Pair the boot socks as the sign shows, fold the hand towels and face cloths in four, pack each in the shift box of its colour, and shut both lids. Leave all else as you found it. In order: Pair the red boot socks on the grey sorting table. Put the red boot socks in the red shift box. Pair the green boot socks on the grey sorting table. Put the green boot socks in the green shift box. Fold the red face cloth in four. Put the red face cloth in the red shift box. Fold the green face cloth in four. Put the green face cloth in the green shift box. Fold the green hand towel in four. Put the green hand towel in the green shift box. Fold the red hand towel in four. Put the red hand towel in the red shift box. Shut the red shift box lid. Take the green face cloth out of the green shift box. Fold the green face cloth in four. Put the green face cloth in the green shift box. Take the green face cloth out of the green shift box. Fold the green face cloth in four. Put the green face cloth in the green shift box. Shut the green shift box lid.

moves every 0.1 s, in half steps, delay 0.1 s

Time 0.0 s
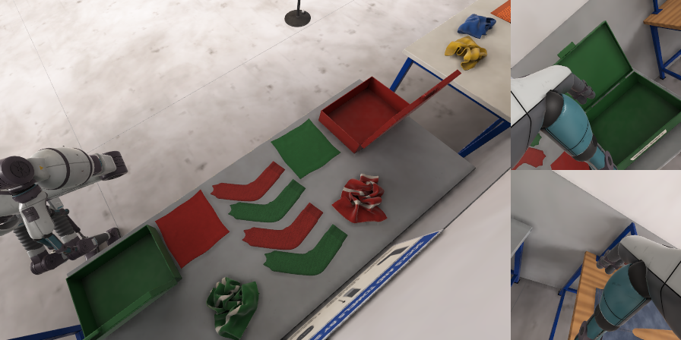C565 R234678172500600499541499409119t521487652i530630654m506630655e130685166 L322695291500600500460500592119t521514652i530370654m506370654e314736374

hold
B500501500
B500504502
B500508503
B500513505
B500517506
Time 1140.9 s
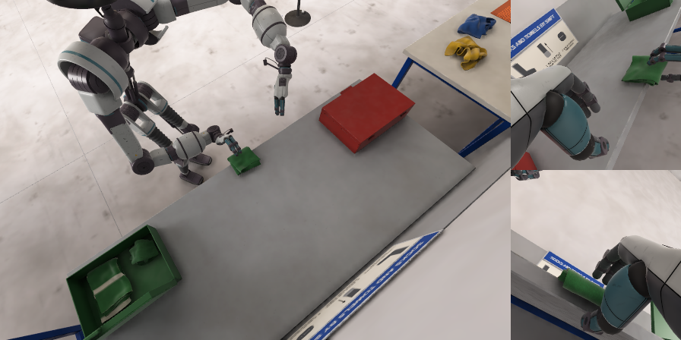C565 R453789414557521421513402483065t521515653i530601654m505601654e320783403 L510752459499598482506518598049t521476654i530408655m506407655e461674588

hold
hold
R500500498t500505500i500497500m500497500
R500500498500498498500t500507500i500495500m500495500
R500500498
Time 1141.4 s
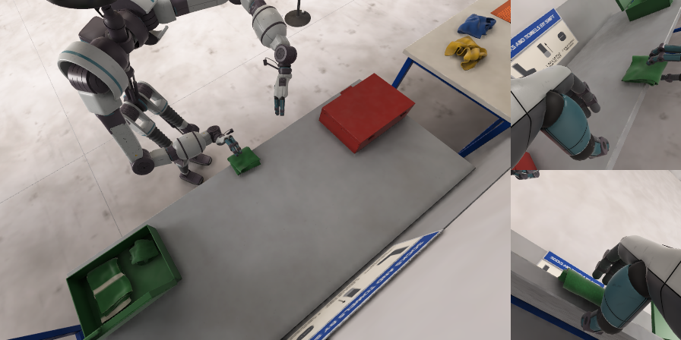C565 R453789414558521421512402483057t521520653i530597654m506598654e320783402 L510752459499598482506518598049t521476654i530408655m506407655e461674588

R502500498t500504500i500495500m500495500
Rt500503500i500496500m500495500
Rt500503500i500495500m500495500
R500498500t500504500i500496500m500495500
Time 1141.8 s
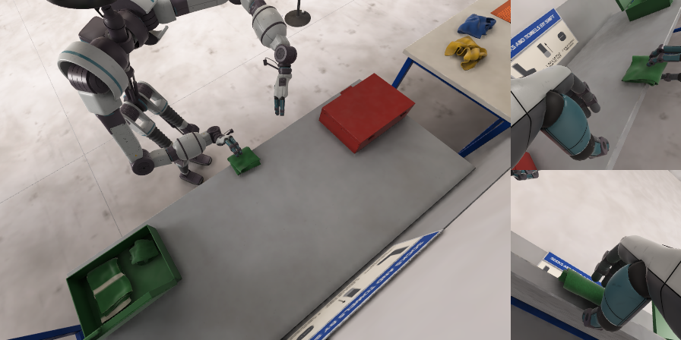C565 R453789414558521421512402483049t521523653i530593654m506592654e320783402 L510752459499598482506518598049t521476654i530408655m506407655e461674588

Rt500504500i500496500m500495500
R500496500t500504500i500496500m500495500
Rt500504500i500496500m500495500
R500498500t500504500i500496500m500495500
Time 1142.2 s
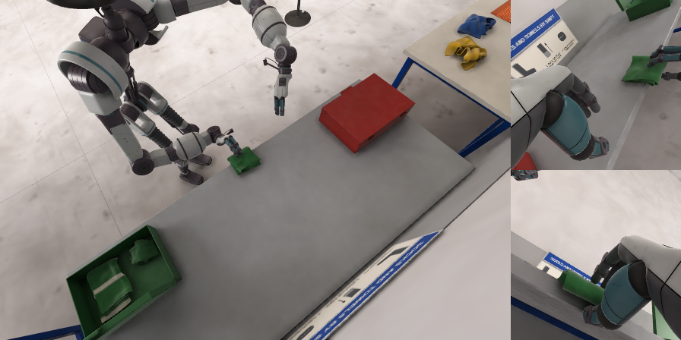C565 R453788414558521421512402483039t522527653i530588654m506586654e320783402 L510752459499598482506518598049t521476654i530408655m506407655e461674588

Rt500504500i500496500m500495500
R500498500t500505500i500496500m500495500
R500496500t500505500i500496500m500495500
Rt500505500i500496500m500495500
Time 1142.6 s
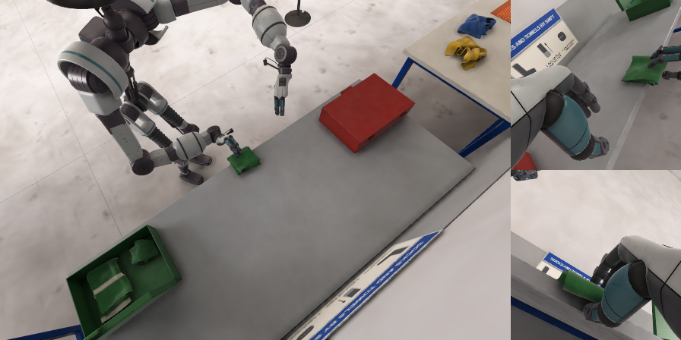C565 R453788414558521421512402483029t522532653i530583654m506580654e320783402 L510752459499598482506518598049t521476654i530408655m506407655e461674588

Rt500505500i500496500m500495500
R500498500t500505500i500496500m500495500
Rt500505500i500496500m500495500
Rt500505500i500496500m500495500
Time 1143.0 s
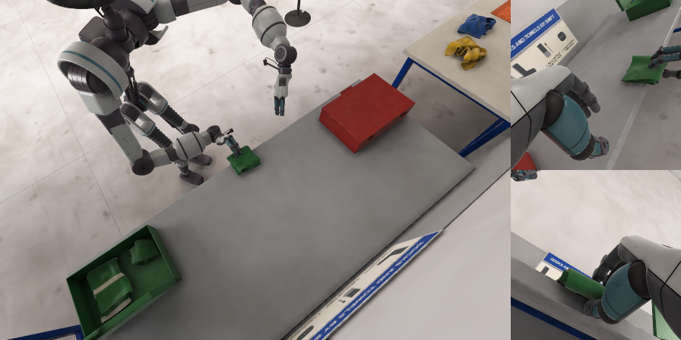C565 R453787414558521421512402483018t522538654i530579654m506575655e320783402 L510752459499598482506518598049t521476654i530408655m506407655e461674588

Rt500505500i500496500m500494500
Rt499505499i500495500m500494499
Rt499506500i500495500m500493499
Rt500506500i500494500m500492499
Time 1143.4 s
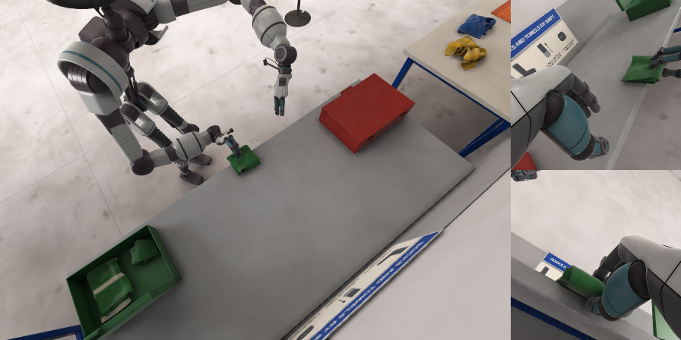C565 R453787414558521421512402483011t521542654i530575655m505572656e320783402 L510752459499598482506518598049t521476654i530408655m506407655e461674588

Ri500493500m500497499
Rt500501499i500492499
hold
Rt501516495i499490496m501490496
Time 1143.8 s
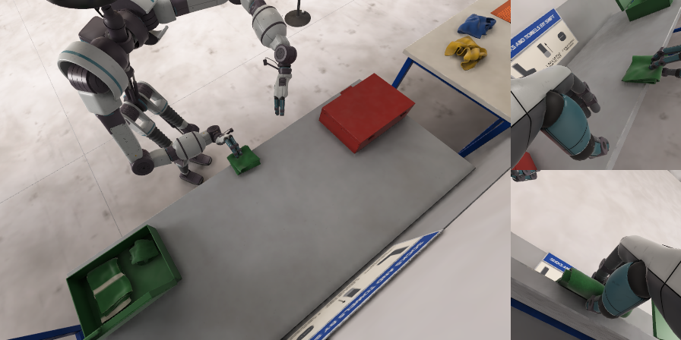C565 R453787414558521421512402483011t521540654i530571656m505572656e320783402 L510752459499598482506518598049t521476654i530408655m506407655e461674588

Rt503529491i499483493m501487495
Rt504538485i499478490m501484493
hold
Rt504533486
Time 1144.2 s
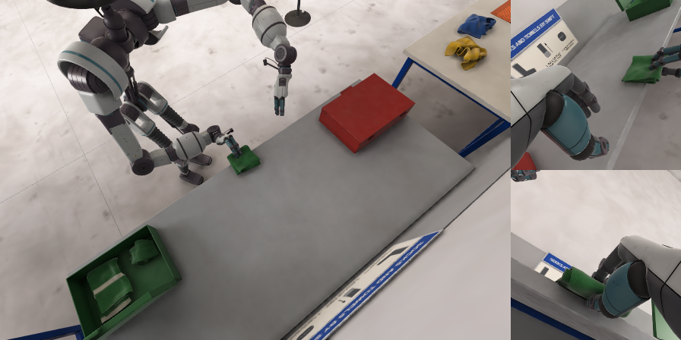C565 R453787414558520421512402483004t521546653i533571655m504570656e320783402 L510752459499598482506518598049t521476654i530408655m506407655e461674588

Rm502485493
R498502500
R498494502502500502500
R496486503503500504500
R497474504509498507500
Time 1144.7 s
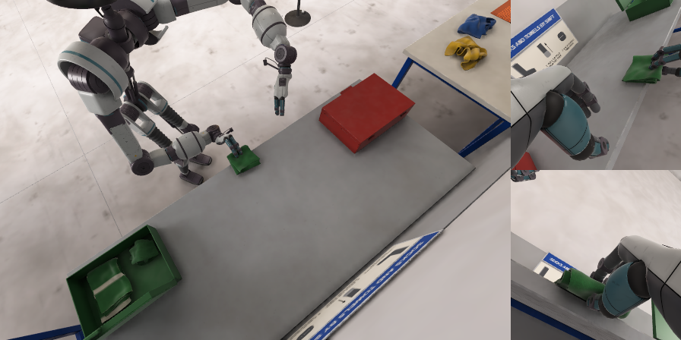C565 R453785414558522421513402482003t521546653i533570655m505570656e319783402 L510752459499598482506518598049t521476654i530408655m506407655e462674588

R497464504513498510500
R500456502513498512500
R500456500513496512500e491496489
R502458500513496510500e496496487
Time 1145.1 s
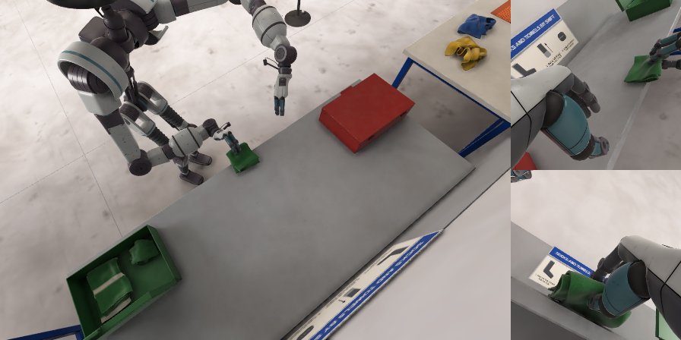C565 R453777415557534425522406473003t521546653i533570655m505569656e317783401 L510752459499598482506518598049t521476654i530408655m506407655e461674588

R502460500515496510500
R502460500515494510500
R502458500515494510500
R502460498513490512500
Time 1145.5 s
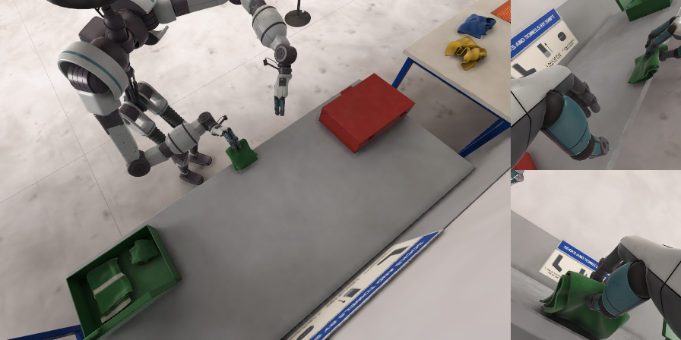C565 R453769415556547432530412464003t521546653i533570655m505569656e316782400 L510752459499598482506518598049t521476654i530408655m506407655e461674588

R502464498511486511500
R504466497509486509500
R506464497509486509500e504490470
R508464497511484511500e506488469
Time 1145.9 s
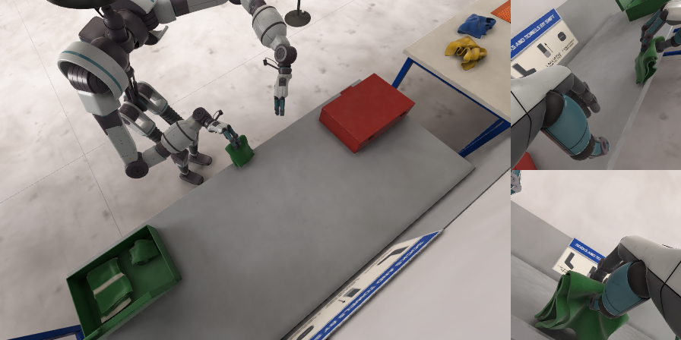C565 R454762415558556441541417462003t521546653i533570655m505569656e316781395 L510752459499598482506518598049t521476654i530408655m506407655e461674588

R509466495511484511500e508488469
R509466495511486509500e510488469
R509470495511486509500
R509472495509486509500
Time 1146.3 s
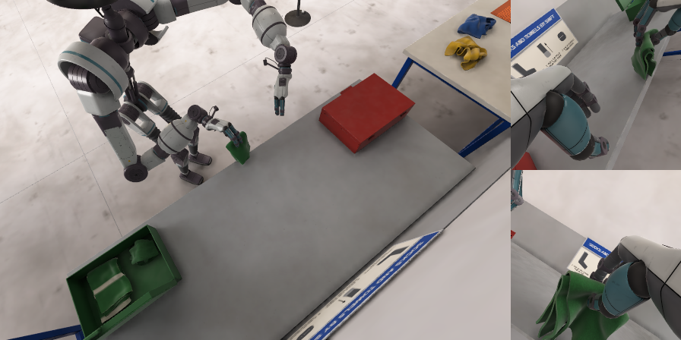C565 R456755414559565453552424460003t522546653i533570655m505569656e318778389 L510752459499598482506518598049t521476654i530408655m506407655e462674588

R508476497509488509500
R506480497507490507500
R504486499503494504500
R502494500502496502500
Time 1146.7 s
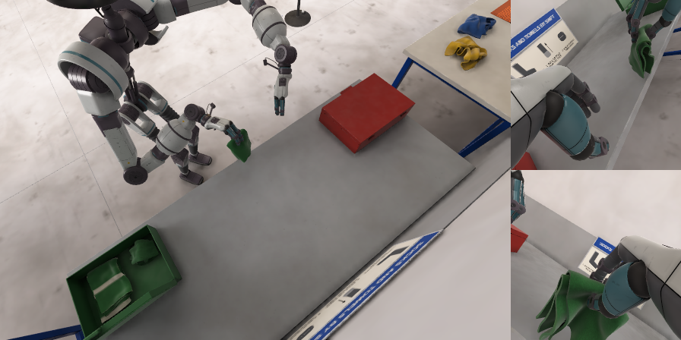C565 R458752414559570460559429461003t522546653i533570655m505569656e320776385 L510752459499598482506518598049t521476654i530408655m506407655e462674588

hold
hold
hold
hold
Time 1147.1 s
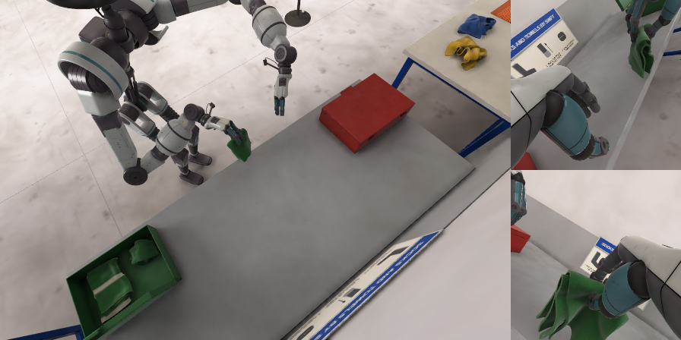C565 R458751414559571461559429461003t522546653i533570655m505568656e320776385 L510752459499598482506518598049t521476654i530408655m506407655e462674588

hold
hold
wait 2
Re511490481
Re522474453
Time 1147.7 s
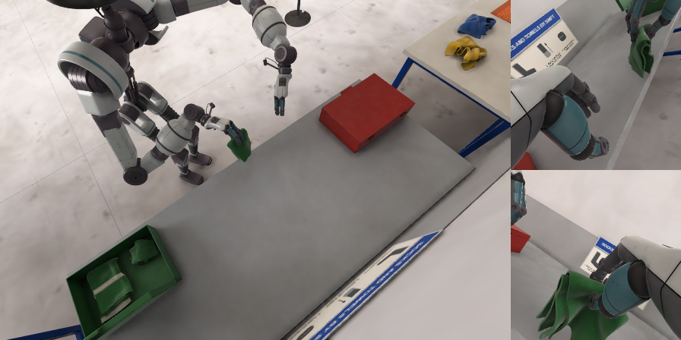C565 R458751414559571461559429461003t522546653i533570655m505568656e321775383 L510752459499598482506518598049t521476654i530408655m506407655e462674588

R500500498e533462436
Re535456434
Re536454438
R502498500e538454442
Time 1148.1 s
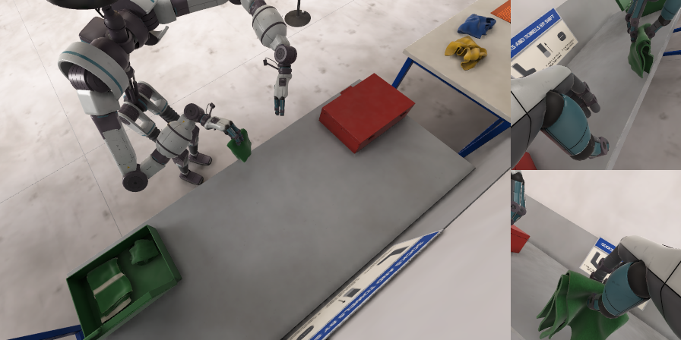C565 R458751414559570461559429461003t522546653i533570655m505568656e328767369 L510752459499598482506518598049t521476654i530408655m506407655e462674588

Re539454447
Re539452449
Re539450453
Re538452457
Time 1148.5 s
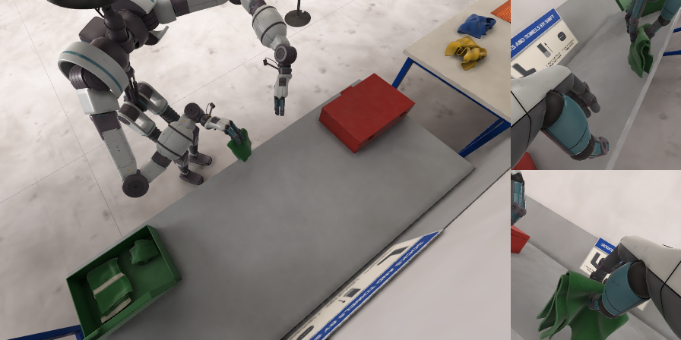C565 R458751414559570461559429462003t522546653i533570655m505569656e336757358 L510752459499598482506518598049t521476654i530408655m506407655e462674588

Re539452461
Re539452463
Re539450467
Re538450469
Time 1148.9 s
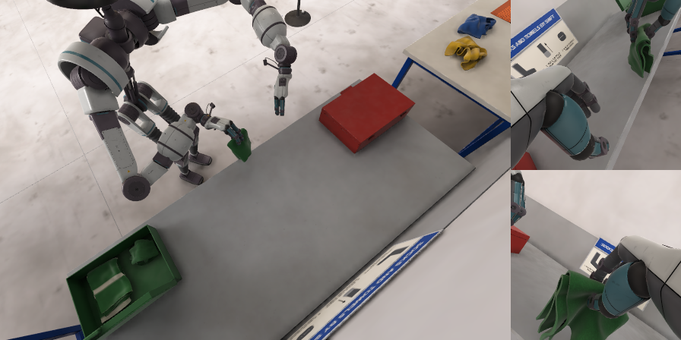C565 R458752414559570461559429462003t522546653i533570655m505569656e344746350 L510752459499598482506518598049t521476654i530408655m506407655e462674588

R500498500e540450471
Re540450475
R500498498502502502500e539450477
Re539450481
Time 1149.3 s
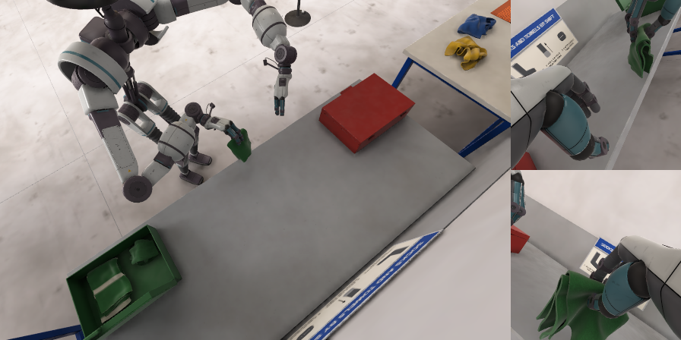C565 R458751414559571461559429461003t522546653i533570655m505569656e352736345 L510752459499598482506518598049t521476654i530408655m506407655e462674588

Re539452483
R500500500500500500500e539452483
Re538450485
Re538450487
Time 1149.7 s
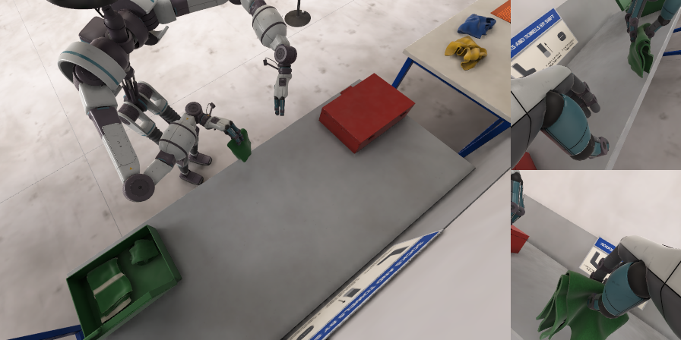C565 R458752414559570461559429461003t522546653i533570655m505569656e360725341 L510752459499598482506518598049t521476654i530408655m506407655e462674588

Re538448491
Re539450493
R502498502e539448495
Re539450497
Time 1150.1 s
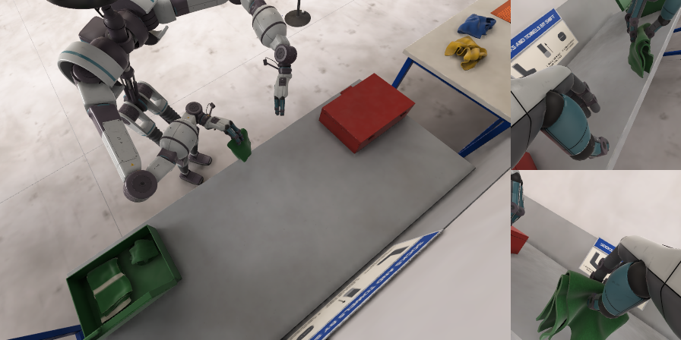C565 R458752414559570461559429461003t522546653i533570655m505569656e368715339 L510752459499598482506518598049t521476654i530408655m506407655e462674588

Re541448497
R500500500e534458498
R500498500e518476500
hold
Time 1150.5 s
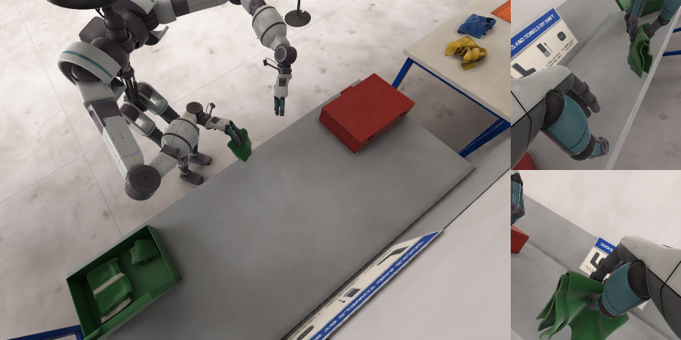C565 R458751414559570461559429461003t522546653i533570655m505569656e374706339 L510752459499598482506518598049t521476654i530408655m506407655e462674588

hold
hold
hold
hold
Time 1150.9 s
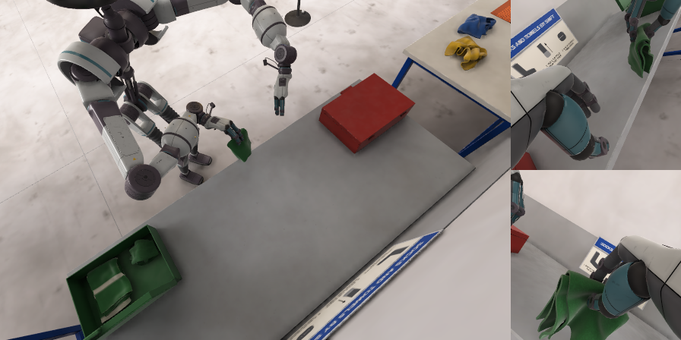C565 R458751414559571461559429461003t522546653i533570655m505569656e374706339 L510752459499598482506518598049t521476654i530408655m506407655e462674588

hold
R504496501500494502500 L496498516500496500500
R508492501502488502500 L492494531500492500500
R512486502502482502500 L486490549498488500500
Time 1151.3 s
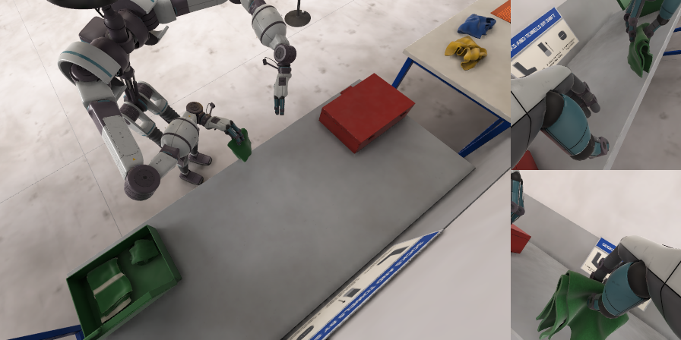C565 R459751414559571463561430463003t522546653i533570655m505569656e373704338 L509752462499598482504518598049t521476654i530408655m506407655e460673592

R516484504502476502500 L482488558498486500500
R520482503502474502500e471456472 L481488564498486500500e463480566
R522484503501474504500 L481490564498486500500e461480563
R524484503501472504500 L483490564498484500500e457484565
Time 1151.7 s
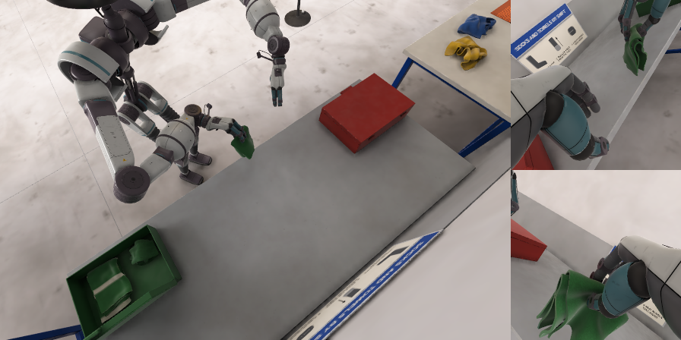C565 R464747415564573476569432476003t522546653i533570655m505568656e368696332 L505749477502598481492519598049t521476654i530408655m506407655e452670605

R526482505502472502500 L484490562498484500500e455484563
R525484507501472504500 L481492564498484500500e454486560
R527484506501472504500 L482488562498484500500e452488558
R529484506504470503500 L481490564498484500500e450490556
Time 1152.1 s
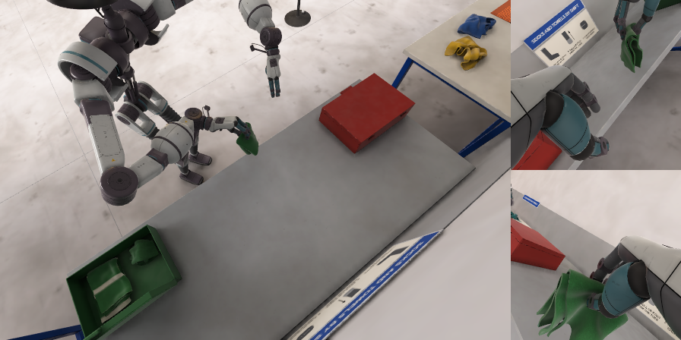C565 R469744417565575487574434489003t523546653i533570655m505568655e362688328 L502747489505598479481521596049t521476654i530408655m506407655e442667619

R529486508503470504500 L481492564498484502500
R531486510503470504500 L482492562498482502500
R533484510502470502500 L482490562498482500500
R533488510501468504500 L481492564498482500500
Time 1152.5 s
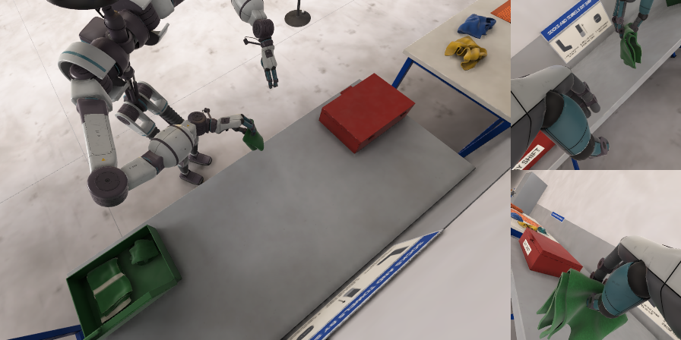C565 R475742420564577502577436504003t523546654i533570655m505568655e358683326 L498745502508597478469523592049t521476654i530408655m506407655e430666631

R535490511503468504500e496470497 L481492564498482500500
R537490513503468504500 L482492562498482500500
R538490515501468504500 L484494558498482500500
R536494515502466502500 L483498556500482500500
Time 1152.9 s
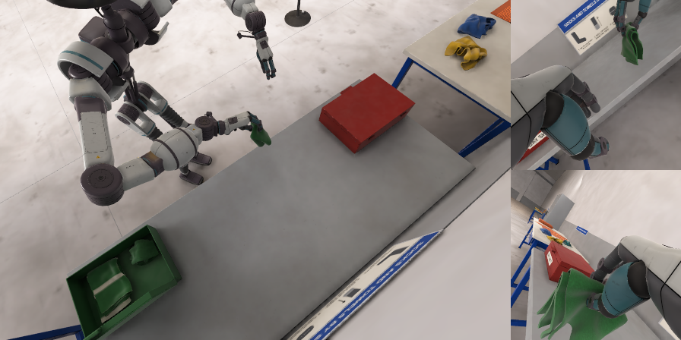C565 R482740424559579516576439522002t523545654i533570655m505567655e359677326 L494743516511597478457525587049t521476654i530408655m506407655e416668641

R536494515500466502500 L485494552500482498500
R536496515500468502500 L483494550498484498500
R540494517500468500500 L483494550498484500500
R540496517500468500500 L485496551498484500500
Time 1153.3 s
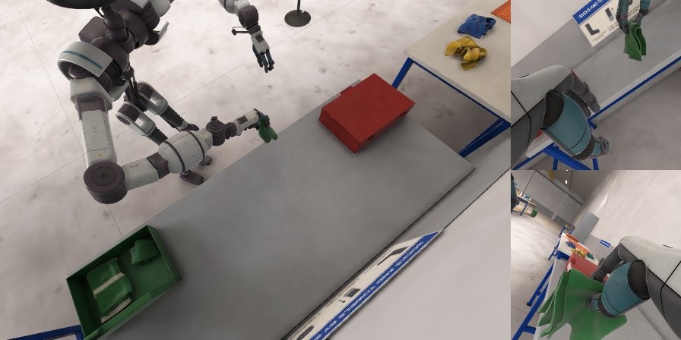C565 R490739428553580529569439539002t524545654i533570655m505567655e363677327 L490742527515597479446526580049t521476654i530408655m506407655e402670648

R542496520500468502500 L486496549498482498500
R544496520500468502500 L486496549498482498500
R544494522500468502500 L484496548498484498500
R544496522500470502500 L484496546498484500500e439518516
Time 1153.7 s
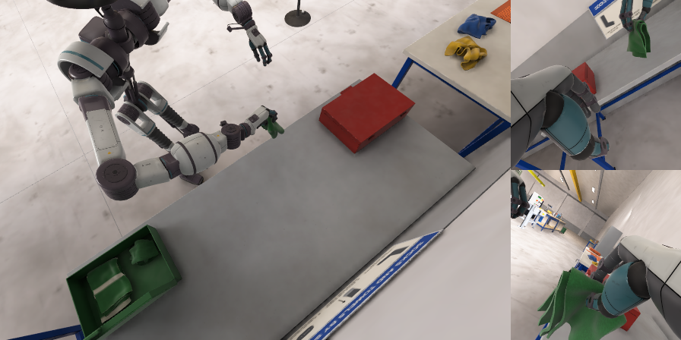C565 R500738434542581541557441557002t524545654i533570655m505566655e372679332 L487741539519596479436528571049t521476654i530408655m506407655e389673653

R545496522500470500500e552532531 L486496545500484500500e441520516
R547498524500470500500t501533486e558534538 L486496545500482498500
R547498524500470502500e565526543 L486496543498482498500
R549496527500468502500e570518550 L486498543498484498500
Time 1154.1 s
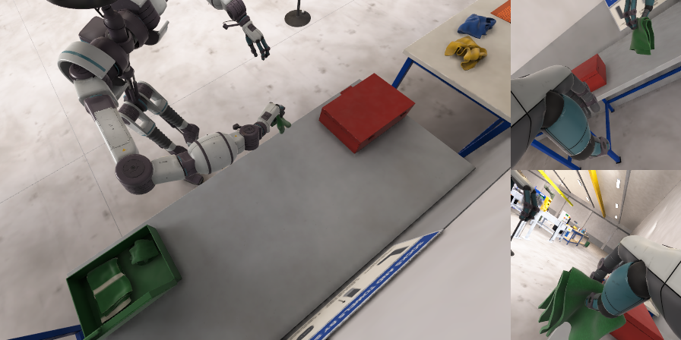C565 R508737438533581549545441567002t525545654i533570655m505566655e385685340 L484740547522596481428529563049t521476654i530408655m506407655e377677656

R547500528500470502500 L487500541498484500500
R545496528500472500500 L489496537498484500500
R539500523498476500500 L490498531498486498500
R530502518498482500500 L491500521500490498500
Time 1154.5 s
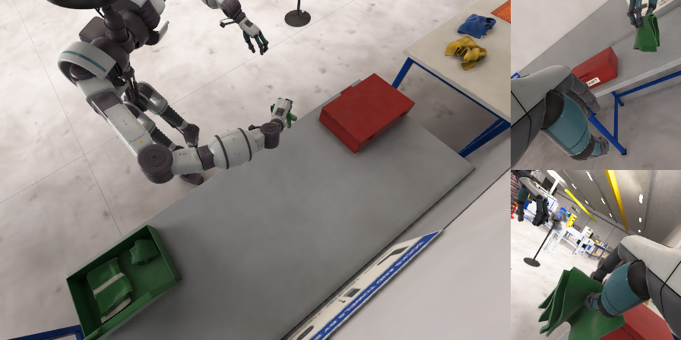C565 R517737444521581554530442576002t525545654i533570655m505566655e399688351 L482740555525595482422531554049t521476654i530408655m506407655e366680658

R521498511500488500500 L494500515500494500500
R509498505500494500500 L497498508
hold
hold
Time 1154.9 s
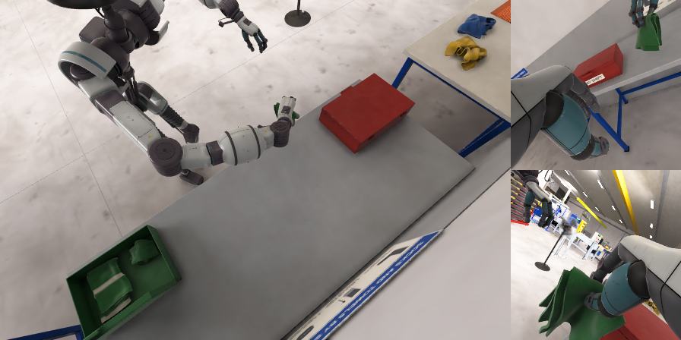C565 R519737446518582555526442577002t525545654i533570655m505566655e404688356 L481740557526595483420531552049t521476654i530408655m506407655e364681658

hold
hold
hold
hold
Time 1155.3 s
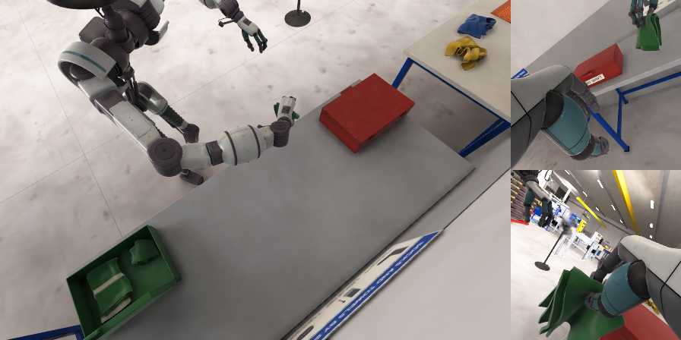C565 R519737446518582555526442577002t525545654i533570655m505566655e403688356 L481740557526595483421531552049t521476654i530408655m506407655e364681658

hold
R500500500
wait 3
B500498497
B499494491
B498489482
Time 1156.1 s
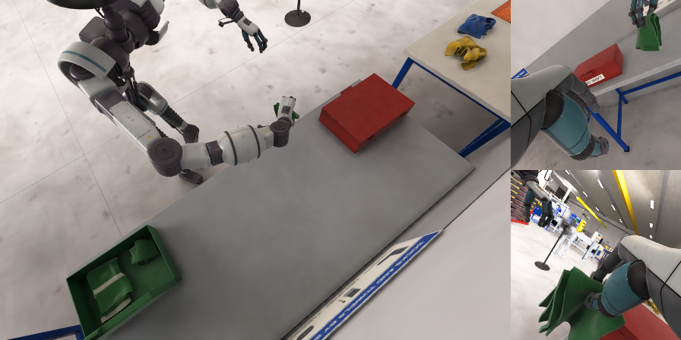C565 R519737445519582554527442577002t525545654i533570655m505566655e402688354 L481740556525595482421531553049t521476654i530408655m506407655e365681657

B497484474
B497479467
B496475461
B495471455
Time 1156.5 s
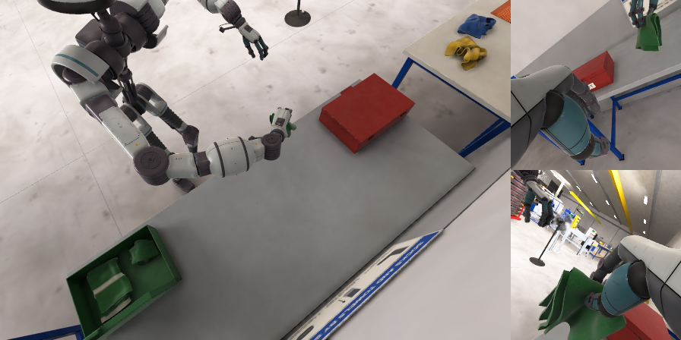C565 R511737422523582553533442575002t525545654i533570655m505566655e384688340 L482740536524595480425531559049t521476654i530408655m506407655e376681644

B494468451
B493466447
B493464444
B493463441
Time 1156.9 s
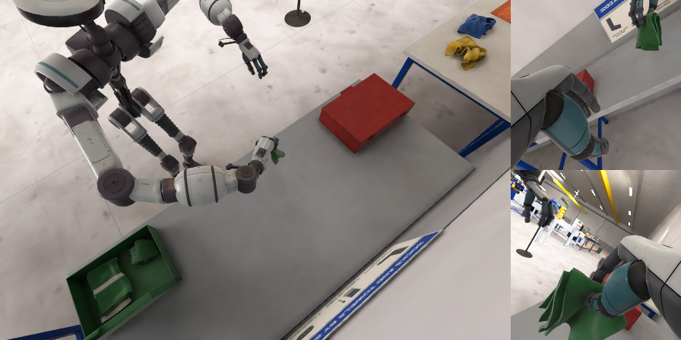C565 R491737382531582549544442569002t524545654i533570655m505566655e352688319 L480740499521595477435531570049t521476654i530408655m506407655e392681622

B493463441
B492464442
B493465444
B493466446
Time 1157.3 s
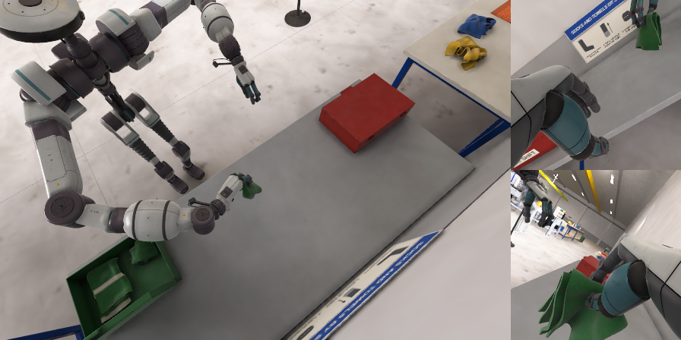C565 R456737336540582542556442559002t524545654i533570655m505566655e313688303 L468740453516595474450530581049t521476654i530408655m506407655e405681594

B494468450
B495471455
B496475461
B496480467
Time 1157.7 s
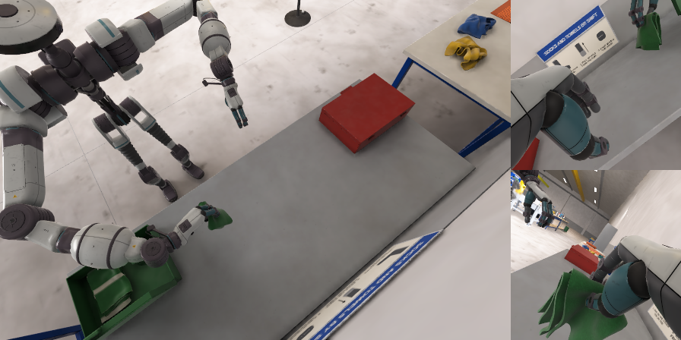C565 R430737311545581537563442552002t524545654i533570655m505566655e280688296 L456739425513595472461531587049t521476654i530408655m506407655e411681571

B497484474
B498489482
B499494491
hold
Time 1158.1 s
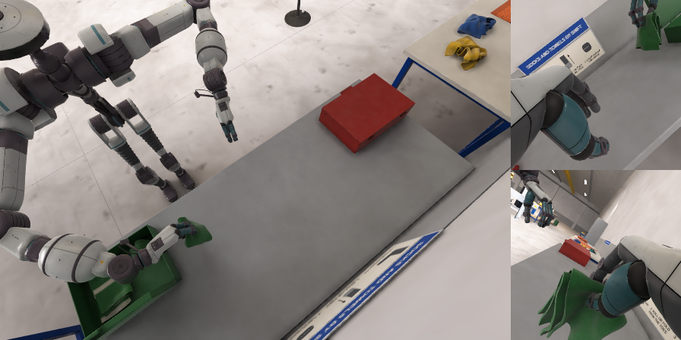C565 R413737298547581534566442547002t523545654i533570655m505566655e267688294 L448739411511595471467531589049t521476654i530408655m506407655e413681561

hold
hold
hold
hold
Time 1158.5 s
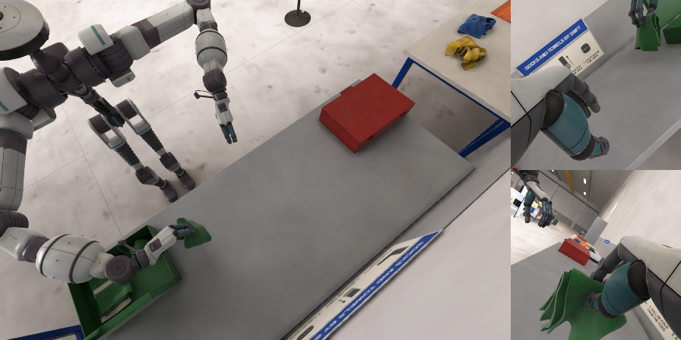C565 R414737299547582533567442547002t523545654i533570655m505566655e267688294 L448740411510595471467531589049t521476654i530408655m506407655e413681561

hold
R500500500
hold
hold
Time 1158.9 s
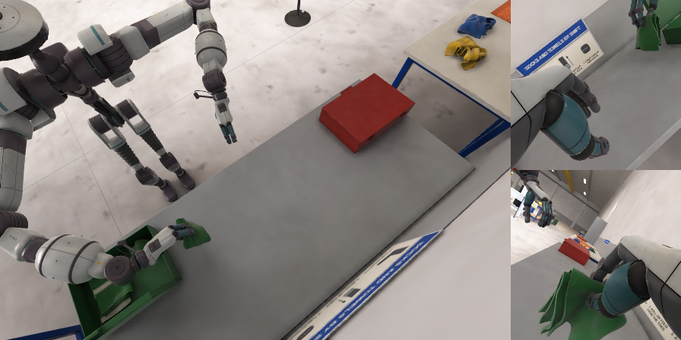C565 R414737298547582533567442547002t523545654i533570655m505566655e267688294 L448740411510595471467531589049t521476654i530408655m506407655e413681561

hold
hold
R497504496
R495510491
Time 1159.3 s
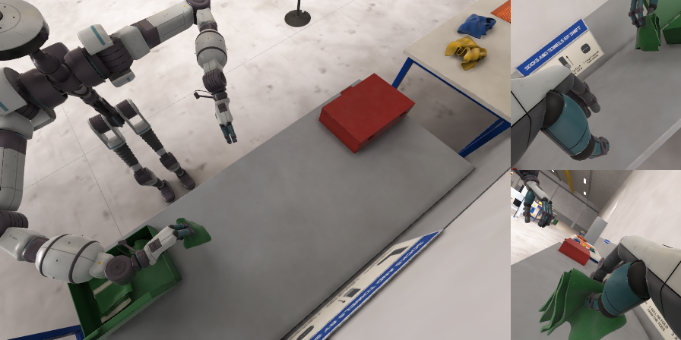C565 R414737298547582533567442547002t523545654i533570655m505566655e267689294 L448740411510595471467531589049t521476654i530408655m506407655e413681561

R491514489
R490516487500498500500
R488518484
R488520484
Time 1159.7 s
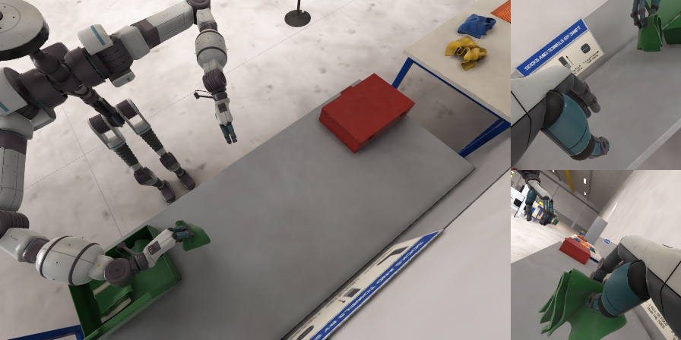C565 R412740296547582534566442548002t524545654i533570655m505566655e266691294 L448740411510595471467531589049t521476654i530408655m506407655e413681561

R488520484
R486518484
R484514484500498500500
R482512484
